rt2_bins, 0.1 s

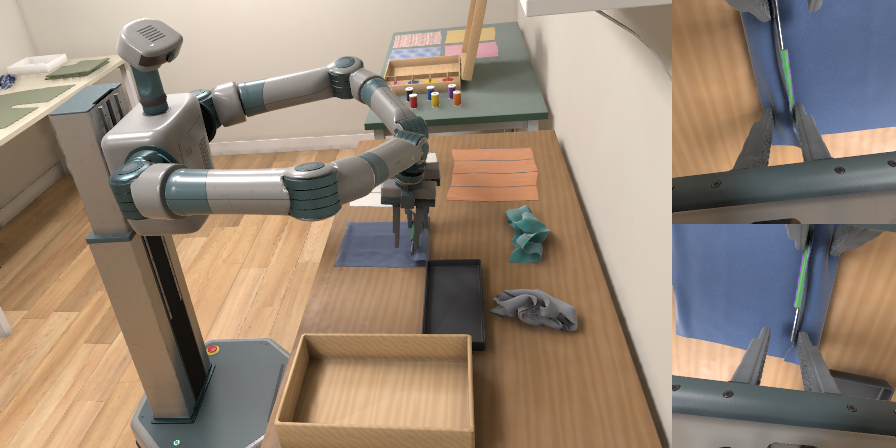R 643 -77 43, -10 1 -99, 99 -5 -10, 38. L 671 45 27, 0 -1 -100, -100 6 0, 30. Base. Camera 711 -1421 895, -15 85 -50, 99 10 -13

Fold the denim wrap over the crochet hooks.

0 128 128 128 128 128 128 179 128 128 130 128 128 128 195 128 128 128
